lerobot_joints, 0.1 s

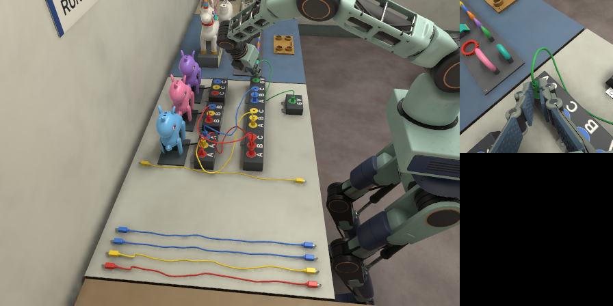R joints -5 63 -34 77 -13 53 107, 533 -326 87, -26 -60 -76, -92 39 1, 11. Torso joints 381. Base. Camera 419 800 749, 13 -70 -70, -98 -19 1
{"j1.pos": -4.5, "j2.pos": 63.0, "j3.pos": -33.8, "j4.pos": 76.6, "j5.pos": -13.0, "j6.pos": 52.9, "j7.pos": 106.9, "grip.pos": 8, "t1.pos": 381.2, "forward.pos": 0.0, "left.pos": 0.0, "turn_left.pos": 0.0}

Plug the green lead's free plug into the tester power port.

{"j1.pos": -4.7, "j2.pos": 63.9, "j3.pos": -33.8, "j4.pos": 76.3, "j5.pos": -13.0, "j6.pos": 52.7, "j7.pos": 107.4, "grip.pos": 0, "t1.pos": 381.2, "forward.pos": -0.1, "left.pos": 0.0, "turn_left.pos": 0.0}
